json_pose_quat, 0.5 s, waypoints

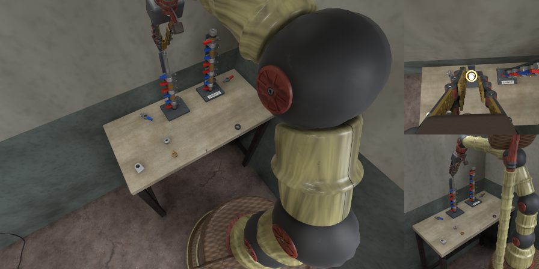R 682 150 1099, 41 13 -90, 29 -96 -1, 23. Base. Camera 43 176 1502, 51 -13 -85, -25 -97 0
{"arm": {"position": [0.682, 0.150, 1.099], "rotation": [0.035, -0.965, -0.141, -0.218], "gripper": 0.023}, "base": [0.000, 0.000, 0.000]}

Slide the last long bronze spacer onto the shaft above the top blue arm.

{"arm": {"position": [0.680, 0.149, 1.052], "gripper": 0.013}}
